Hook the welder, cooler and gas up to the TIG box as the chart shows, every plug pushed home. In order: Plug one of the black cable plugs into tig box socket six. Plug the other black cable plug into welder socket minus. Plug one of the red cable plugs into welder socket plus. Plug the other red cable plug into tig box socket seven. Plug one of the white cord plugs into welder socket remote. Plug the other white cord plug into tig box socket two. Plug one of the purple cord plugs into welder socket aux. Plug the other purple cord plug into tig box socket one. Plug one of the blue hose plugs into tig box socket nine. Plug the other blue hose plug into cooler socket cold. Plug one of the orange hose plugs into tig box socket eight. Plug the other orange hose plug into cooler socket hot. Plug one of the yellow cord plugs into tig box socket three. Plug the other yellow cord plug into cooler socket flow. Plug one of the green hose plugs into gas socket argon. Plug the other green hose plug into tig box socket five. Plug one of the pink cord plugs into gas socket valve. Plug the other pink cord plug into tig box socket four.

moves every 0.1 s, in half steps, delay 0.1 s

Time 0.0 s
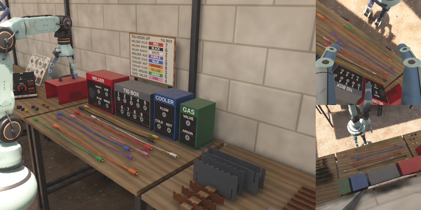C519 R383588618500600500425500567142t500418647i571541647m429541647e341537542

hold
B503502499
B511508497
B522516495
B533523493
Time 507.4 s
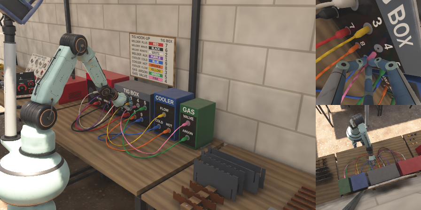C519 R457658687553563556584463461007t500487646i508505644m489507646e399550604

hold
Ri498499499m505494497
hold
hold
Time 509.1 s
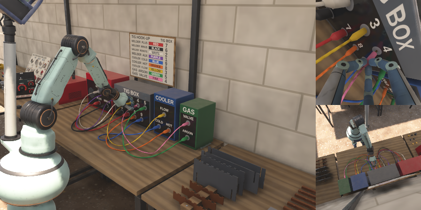C519 R460659689555562555583463459007t500488645i508505645m489506646e400552606

hold
R505496503492502504500
R509492508489506509500i499499499
R508492513492504509500t500504498i500501500m506494496
R511496512
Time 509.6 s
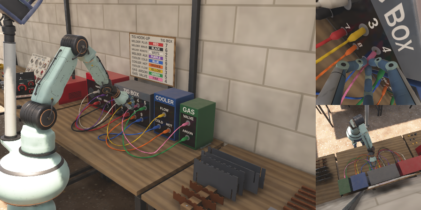C519 R460658690554567551584464459007t500488645i508505644m489506646e399552606

R510500510i498499499m506495497
hold
hold
hold
hold
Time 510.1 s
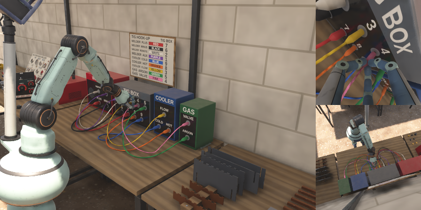C519 R461657691553568550584465459007t500487645i506504644m488505646e400552606

R503500502t500502499m504498498
R500500500t500501500m501500500
Rt500498500i502501500m498501500
R500502500501500498500t500496500i504503500m496502500
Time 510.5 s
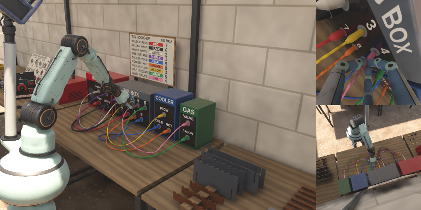C519 R461657691553568550584465459007t500486646i506504643m487506646e400552606

R500504500507502490500t500495500i505503501m496502500
R499506502514500483500
R498506503519498479500i504502501
R498508503522496479500t500499500i505503501m499502500
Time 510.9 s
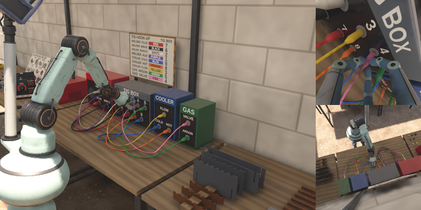C519 R461658691559560555581460456017t500481646i511507644m483508646e400553607

R499508502523496477500t500499501i506503502m499502500
R499510502521496476500t500498501
R499508502521498476500
R499508502520498477500i502501501
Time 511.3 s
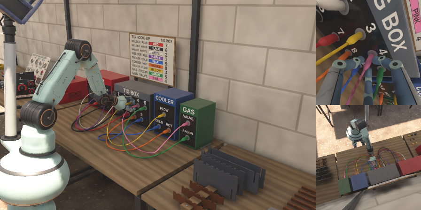C519 R461659692566539564574454451023t500480647i516510646m482510646e402558612

R499506502512498486500
hold
hold
hold
hold
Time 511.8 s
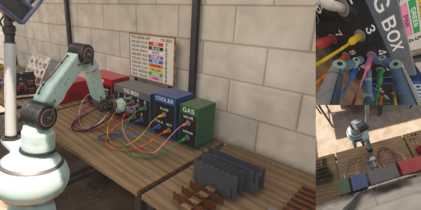C519 R461660692568529567571452449025t500479647i517510646m482510646e403563616

R502502497
R502502494t500505500i496497500m504498500
R501502496
Rt500505500i496497500m504498500
Rt500505500i495497500m504498500
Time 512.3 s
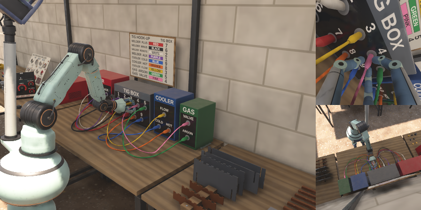C519 R461660691568529567571452449019t500483647i515509647m484509647e404563616

Rt500505500m504497500
Rt500501500i495498500m500499500
Rt500507496i491495495m509495495
Rt500520488i476486482m525485482
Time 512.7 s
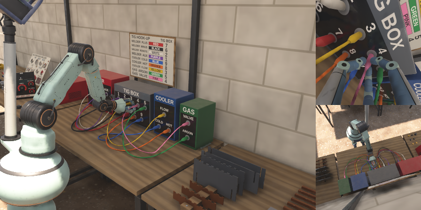C519 R461660691568529567571452449014t500485647i512507648m486508647e404563616

Rt500531479i465480467m537479467
Rt500525484i471483476m531482475
Ri472484477m530482476
Rt500527482i469482472m533480471
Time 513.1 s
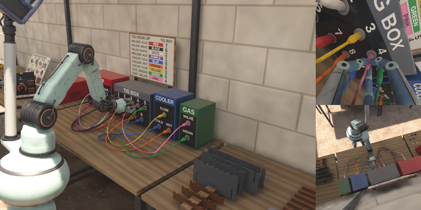C519 R461660691568528567571452448009t500488646i510506646m488508646e404563616

Rt500529479i466480467m536478466
Rt500532476i463479463m539476461
hold
R500500500
R502500501
R504500505
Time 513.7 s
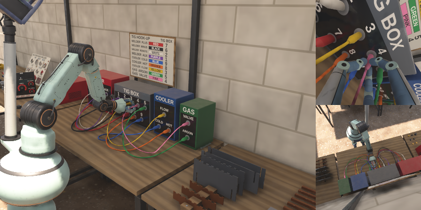C519 R461660692568528567571452448009t500488645i509506645m488508646e404563616

R509502508
R514504515
R519504518
R521504519i464479463m539477462
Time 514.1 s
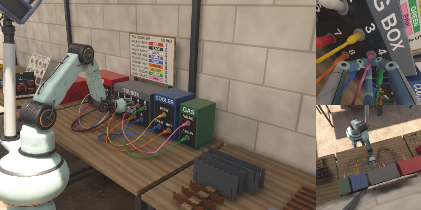C519 R462660692568528567571452448009t500488645i509506645m487508646e404564617

R521504519
R518504517
R518506517
hold
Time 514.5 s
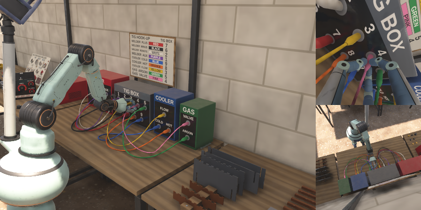C519 R463660693568528567571452448009t500488645i509506645m487508646e405564617

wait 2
R509504508
R502500501t500525484i471483475m532481474
R500500500t500509495i488493493m512493493
Rt500499500i501500500m499500500
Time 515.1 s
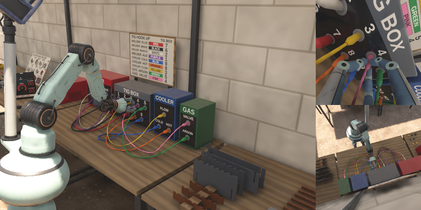C519 R462660693568529567571452448009t500488645i509506645m487508646e404564617

Rt500497500i502501500m497501500
Rt500495500i504502500m496502500
Rt500490500i509505500m493504500
Ri511506500m493504500
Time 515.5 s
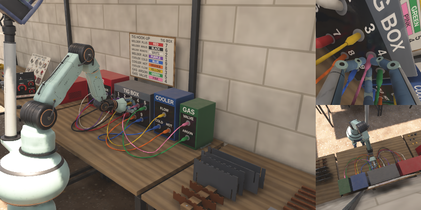C519 R463660693568529567571452448017t500484646i512507645m484510646e404563616

Rt500494501i508504501m496502500
Ri503502501
R498500499
R496498495t500496500i503502500m497501500
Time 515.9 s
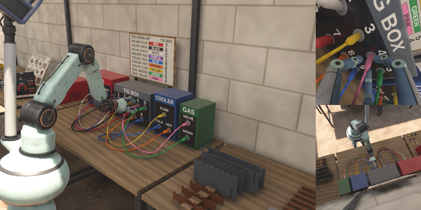C519 R463660693568529567571452449033t500476647i521512646m479512646e404564616

R481490482i503502500
R464478468
R443456459500498500500m499501500
R428438460499496502500
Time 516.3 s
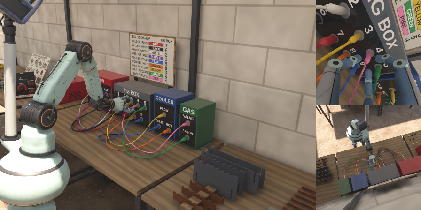C519 R457657688568529567571452449039t500472647i524514646m476513646e402560614

R427422486495492504500
R429416519494486505500
R426424544493480507500
R422438558490478508500
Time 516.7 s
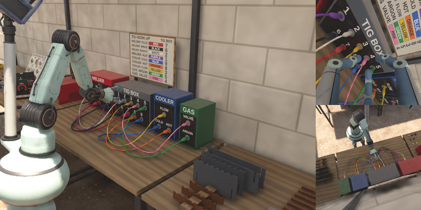C519 R440640688561533572576452456040t500472646i524514646m476514646e391546602

R417454565487476508500
R412468568487474508500
R408480571487472508500
R410496572487472508500
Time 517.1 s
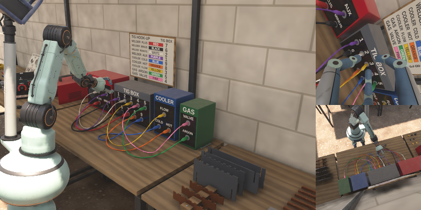C519 R421631702545543578585454476040t500472646i524514646m476514646e383540595

R415520568487474508500
R420542564487476505500
R440544546491482503500
R465534527496488502500
